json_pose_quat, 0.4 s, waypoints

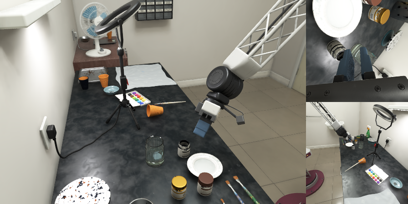R 729 405 126, 27 58 -77, -1 80 60, 15. Camera 659 1019 587, 32 -81 -49, -93 -36 -2
{"arm": {"position": [0.729, 0.405, 0.126], "rotation": [0.132, 0.039, 0.940, 0.311], "gripper": 0.015}}

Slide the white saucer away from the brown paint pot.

{"arm": {"position": [0.664, 0.374, 0.112], "rotation": [0.106, 0.185, 0.879, 0.427]}}
